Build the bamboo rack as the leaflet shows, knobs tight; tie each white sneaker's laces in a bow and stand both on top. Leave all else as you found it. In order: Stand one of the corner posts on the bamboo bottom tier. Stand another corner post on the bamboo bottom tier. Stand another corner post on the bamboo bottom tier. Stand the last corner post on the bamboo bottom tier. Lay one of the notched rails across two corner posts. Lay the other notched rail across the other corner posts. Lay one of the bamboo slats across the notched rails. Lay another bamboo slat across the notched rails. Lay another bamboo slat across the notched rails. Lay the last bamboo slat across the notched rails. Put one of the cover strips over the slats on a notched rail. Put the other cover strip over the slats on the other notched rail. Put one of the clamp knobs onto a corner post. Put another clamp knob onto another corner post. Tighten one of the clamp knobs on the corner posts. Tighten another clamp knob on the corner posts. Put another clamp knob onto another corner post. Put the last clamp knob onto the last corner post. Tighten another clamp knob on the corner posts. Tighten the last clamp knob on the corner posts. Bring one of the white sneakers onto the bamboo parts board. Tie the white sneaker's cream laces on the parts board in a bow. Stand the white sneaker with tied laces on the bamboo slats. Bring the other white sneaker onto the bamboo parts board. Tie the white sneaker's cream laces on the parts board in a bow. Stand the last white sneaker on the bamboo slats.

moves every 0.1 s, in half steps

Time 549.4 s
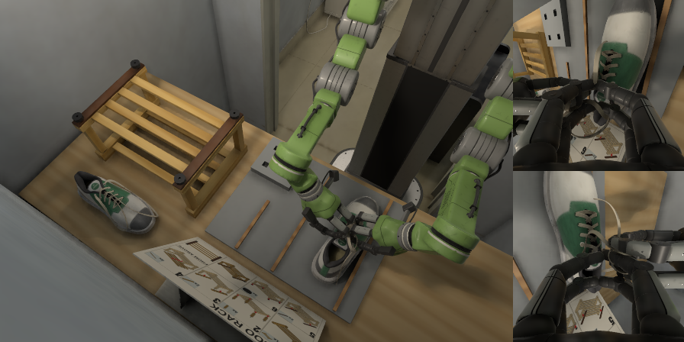C561 R541723331551579465565438456000t518501639i518512646m482507631r482493631e543687420 L552722329448579534566562456000t518501643i518488645m482493644r482505642e624694370

R477500516505498506500 L523502488495500494500
R481502515 L520500490
R486500512 L517500494499502498500
R493498508
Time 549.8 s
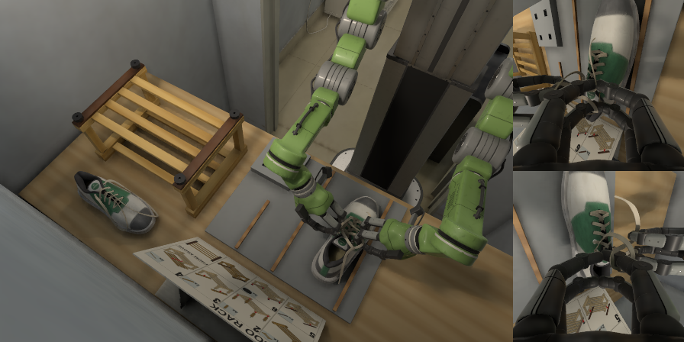C561 R536723334548582468568443455000t518500639i518510645m482507631r482493631e542686421 L556723326452582531568558455000t518502642i518491644m482493644r482505642e625693370

L504498500
hold
hold
hold
